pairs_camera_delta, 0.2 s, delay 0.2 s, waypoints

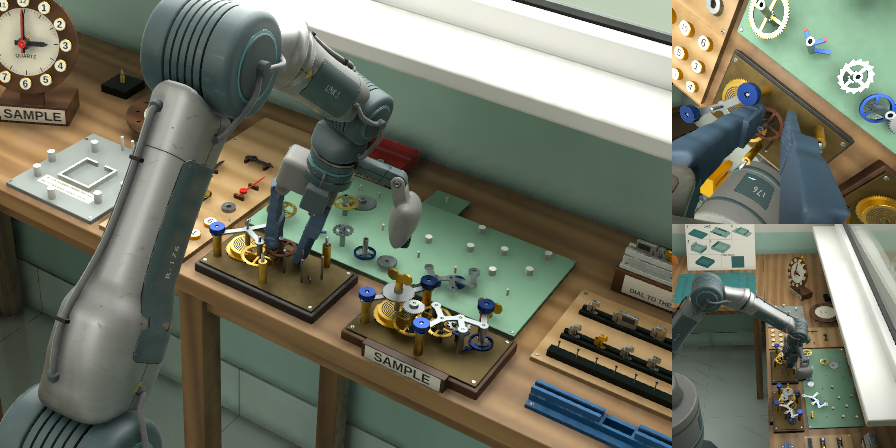R -55 35 1560, -31 74 59, 91 40 -2, 25. Base. Camera 934, 5 -82 -56

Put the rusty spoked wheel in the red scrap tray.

position x=+1 y=-24 z=-16 rotation rx=+0.3 ry=+0.1 rz=-0.2 grip=-8 | base forward=+0 left=+0 turn_left=+0.0
